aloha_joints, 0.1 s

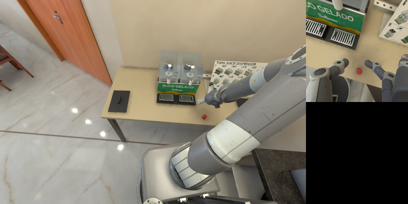R joints 71 33 28 127 43 6 -6, 474 -308 171, 44 -3 -90, 2 -100 5, 46, tips 0 -36 175, 30 123 159, 0 33 178, -30 125 157. Torso joints 823. Base. Camera 11 146 921, 56 -8 -82, -15 -99 0
[1.235, 0.577, 0.487, 2.219, 0.742, 0.104, -0.108, 0.30, 0.000, -0.036, 0.175, 0.030, 0.123, 0.159, 0.000, 0.033, 0.178, -0.030, 0.125, 0.157, 0.823, 0.000, 0.000, 0.000]

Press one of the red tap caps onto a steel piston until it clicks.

[1.422, 0.711, 0.577, 2.213, 0.760, 0.070, -0.341, 0.30, 0.000, -0.036, 0.175, 0.030, 0.125, 0.156, 0.000, 0.033, 0.178, -0.030, 0.125, 0.157, 0.823, 0.000, 0.000, 0.000]
